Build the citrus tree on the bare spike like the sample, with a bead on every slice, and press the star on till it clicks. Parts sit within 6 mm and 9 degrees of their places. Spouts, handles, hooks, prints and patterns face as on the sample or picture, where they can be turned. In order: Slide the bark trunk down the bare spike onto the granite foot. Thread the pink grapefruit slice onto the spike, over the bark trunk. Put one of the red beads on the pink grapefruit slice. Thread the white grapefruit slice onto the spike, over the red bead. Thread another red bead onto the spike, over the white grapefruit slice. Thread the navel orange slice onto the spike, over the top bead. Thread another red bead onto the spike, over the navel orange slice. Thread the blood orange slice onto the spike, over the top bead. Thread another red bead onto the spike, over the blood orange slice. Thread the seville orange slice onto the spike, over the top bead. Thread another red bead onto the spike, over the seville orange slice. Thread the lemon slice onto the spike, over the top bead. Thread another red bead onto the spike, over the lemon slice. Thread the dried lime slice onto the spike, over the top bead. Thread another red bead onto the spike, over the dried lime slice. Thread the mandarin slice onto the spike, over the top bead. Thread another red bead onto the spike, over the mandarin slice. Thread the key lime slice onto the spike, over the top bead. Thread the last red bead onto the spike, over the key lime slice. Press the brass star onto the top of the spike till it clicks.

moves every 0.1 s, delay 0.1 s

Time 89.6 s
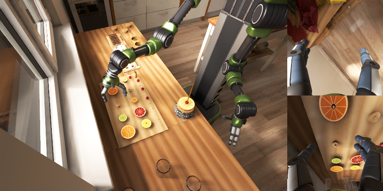C552 R460686391508599485591500542100t500441646i512557647m488558647e532639468 L636732349492589455539545580126t500575645i512426647m488426647e648680445

hold
hold
R501499501 B500501500
B501507500
B503518499
B506532499
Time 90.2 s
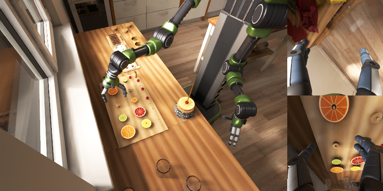C552 R460686390507598484591500542100t500441646i512557647m488558647e533639466 L637731348492589454539545580126t500575645i512426647m488426647e650680443

B508545499
B509555499
B510560498
B510562498
B510561498
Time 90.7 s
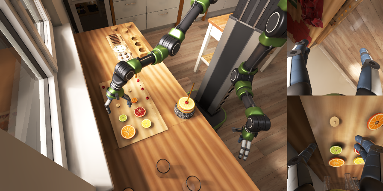C552 R470687366507599485591500542100t500441646i512557647m488558647e544639440 L646732323492589455540545580126t500575645i512426647m488426647e660680417

B509556498
B508548498
B506537499
B504525500
B502511500
